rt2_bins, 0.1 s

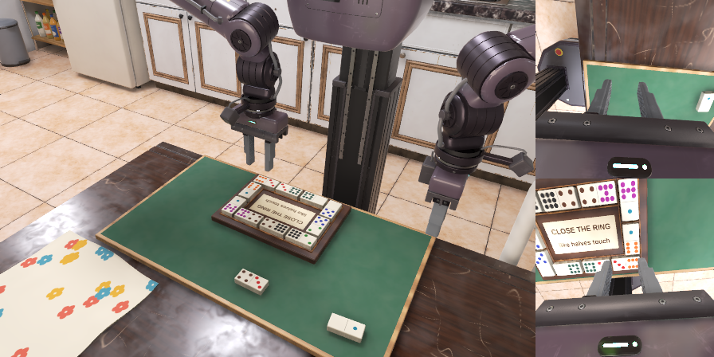R 325 -76 868, 0 0 -100, -1 -100 0, 37. L 338 296 878, 0 0 -100, 100 1 0, 37. Base. Camera 947 323 1354, -69 -42 -58, -52 85 0

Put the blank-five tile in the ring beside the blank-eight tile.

0 128 111 133 128 128 128 169 128 128 128 128 128 128 169 128 128 128
